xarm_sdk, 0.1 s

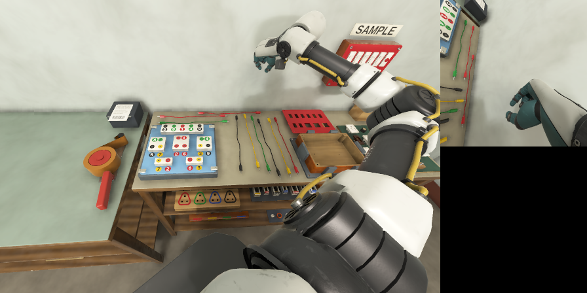R 507 -613 274, 24 -45 -86, 94 34 8, 5, tips 15 32 124, 16 61 126, 6 43 75, -10 40 66, -22 39 59. Base. Head -38 46. Camera 95 -56 578, 48 -42 -77, -61 -79 5
arm.set_servo_cartesian([507.2, -613.4, 274.5, 174.6, 30.0, 107.2])
arm.set_gripper_position(41)
arm.move_thumb(15.1, 32.4, 124.5)
arm.move_index(15.9, 60.7, 125.5)
arm.move_middle(6.3, 43.4, 74.6)
arm.move_ring(-9.6, 40.3, 66.3)
arm.move_little(-21.6, 39.1, 59.2)
base.move(0.0, 0.0, 0.0)
head.move(-37.9, 46.2)

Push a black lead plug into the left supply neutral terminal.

arm.set_servo_cartesian([507.4, -620.4, 237.1, 177.5, 30.0, 115.2])
arm.set_gripper_position(40)
arm.move_thumb(15.2, 32.5, 124.5)
arm.move_index(16.2, 61.4, 125.7)
arm.move_middle(6.3, 43.3, 74.6)
arm.move_ring(-9.7, 40.3, 66.4)
arm.move_little(-21.4, 39.1, 58.7)
